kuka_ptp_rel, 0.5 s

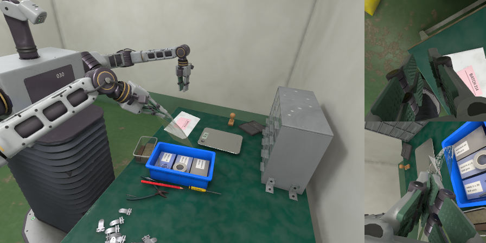R joints 91 44 -75 118 76 -55 116, 559 36 313, 48 64 -60, -36 -48 -80, 1. L joints -38 78 51 98 84 -99 78, 438 640 153, 8 -2 -100, 98 -20 8, 20. Torso joints 220. Camera 843 -539 667, -27 80 -53, 94 35 5

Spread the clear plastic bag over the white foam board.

R: PTP_REL {A1 -0.98, A2 -14.57, A3 -2.18, A4 -8.20, A5 1.81, A6 4.28, A7 -7.27}
R: GRIP(0.1)
L: PTP_REL {A1 -0.06, A2 -0.08, A3 -0.09, A4 0.10, A5 -0.07, A6 0.14, A7 0.04}
SET_torso({t1 1.6})
